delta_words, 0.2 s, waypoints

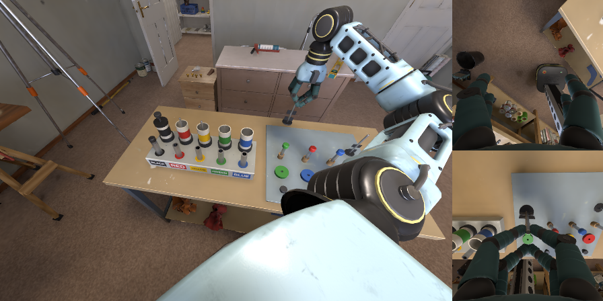R 268 325 487, 0 100 -1, 99 0 -16, 2, tips 18 -8 130, 19 10 130, -19 6 130, -19 -4 131. L -520 267 33, 0 100 0, 81 0 58, 112, tips 19 66 131, 19 -66 131, -19 -66 131, -19 66 131. Base. Head -35 52. Camera 591, 0 79 62, 100 0 0

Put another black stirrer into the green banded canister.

R left 68 up 17 near 2 tipaway 0 close 2t500515493i500477487m500478486r500524484 L right 0 tipaway 0
